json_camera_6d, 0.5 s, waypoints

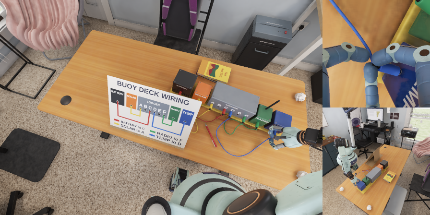R 566 147 786, -16 14 98, 47 -86 20, 8, tips 0 -19 133, 9 -2 126, -8 -4 123. Base. Head 17 66. Camera 817, 0 -40 -91
{"arm": {"position": [0.566, 0.147, 0.786], "rotation": [-0.868, -0.491, -0.070, 0.469, -0.859, 0.203], "gripper": 0.008, "thumb": [0.000, -0.019, 0.133], "index": [0.009, -0.002, 0.126], "middle": [-0.008, -0.004, 0.123]}, "base": [0.000, 0.000, 0.000], "head": [0.300, 1.157]}

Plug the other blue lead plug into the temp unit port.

{"arm": {"position": [0.569, 0.141, 0.789], "rotation": [-0.869, -0.491, -0.068, 0.469, -0.859, 0.205], "gripper": 0.004, "thumb": [0.000, -0.018, 0.133], "index": [-0.007, 0.001, 0.116], "middle": [0.007, 0.000, 0.116]}, "base": [0.000, 0.000, 0.000], "head": [0.301, 1.157]}
